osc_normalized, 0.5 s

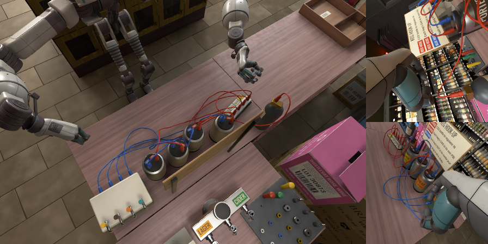R 739 -554 328, 0 0 -100, 74 68 0, 11, tips 24 36 133, 26 80 135, 9 55 93. L 964 308 360, 95 30 -11, -31 94 -16, 10, tips 24 -36 133, 26 -80 135, 9 -54 93. Base. Camera 1219 -384 1184, -31 27 -91, 58 81 4

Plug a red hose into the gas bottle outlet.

[0.000, 0.000, 0.000, 0.000, 0.000, 0.000, 0.82, 0.000, 0.000, 0.000, 0.000, 0.000, 0.000, 0.000, 0.000, 0.000, -0.253, -0.002, 0.080, 0.000, 0.000, 0.000, 0.82, 0.000, 0.000, 0.000, 0.000, 0.000, 0.000, 0.000, 0.000, 0.000, 0.000, 0.000, 0.000]
